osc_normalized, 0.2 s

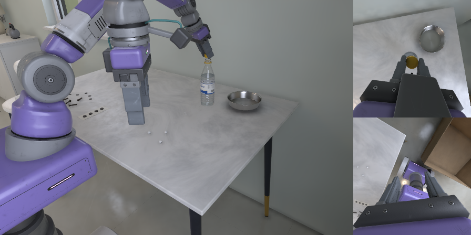R 314 216 302, 0 0 -100, 62 -79 0, 60. L 63 819 236, 17 43 -88, 92 -38 -1, 30. Camera 645 -51 510, -58 65 -48, 76 64 -5

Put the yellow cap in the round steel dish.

[0.000, 0.000, 0.000, 0.000, 0.000, 0.000, -0.28, 0.000, -0.001, 0.007, 0.000, 0.000, 0.000, 1.00]
